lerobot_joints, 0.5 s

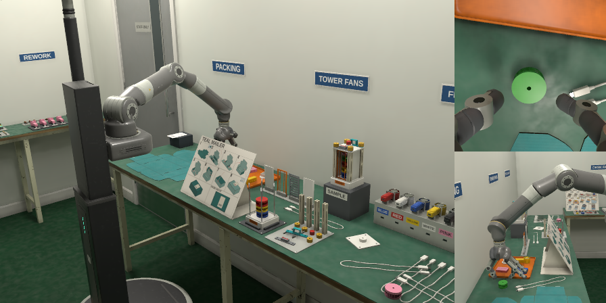R joints -30 70 -19 63 8 59 164, 712 232 67, -1 0 -100, -99 -13 1, 62, tips 0 -44 176, 30 122 159, 0 42 178, -30 122 159. Torso joints 865. Base. Camera -557 -1863 881, 50 81 -31, 84 -53 -4
{"j1.pos": -29.8, "j2.pos": 70.0, "j3.pos": -19.3, "j4.pos": 63.5, "j5.pos": 8.0, "j6.pos": 59.0, "j7.pos": 164.2, "grip.pos": 41, "thumb_x.pos": 0.0, "thumb_y.pos": -43.7, "thumb_z.pos": 175.7, "index_x.pos": 30.3, "index_y.pos": 122.2, "index_z.pos": 159.2, "middle_x.pos": 0.0, "middle_y.pos": 41.7, "middle_z.pos": 178.1, "ring_x.pos": -30.3, "ring_y.pos": 122.4, "ring_z.pos": 159.1, "t1.pos": 865.3, "forward.pos": 0.0, "left.pos": 0.0, "turn_left.pos": 0.0}

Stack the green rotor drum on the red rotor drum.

{"j1.pos": -29.9, "j2.pos": 74.1, "j3.pos": -20.0, "j4.pos": 61.1, "j5.pos": 10.5, "j6.pos": 57.3, "j7.pos": 163.9, "grip.pos": 41, "thumb_x.pos": 0.0, "thumb_y.pos": -44.0, "thumb_z.pos": 175.7, "index_x.pos": 30.3, "index_y.pos": 125.4, "index_z.pos": 156.3, "middle_x.pos": 0.0, "middle_y.pos": 41.7, "middle_z.pos": 178.1, "ring_x.pos": -30.3, "ring_y.pos": 125.5, "ring_z.pos": 156.2, "t1.pos": 865.8, "forward.pos": -0.1, "left.pos": 0.0, "turn_left.pos": 0.0}
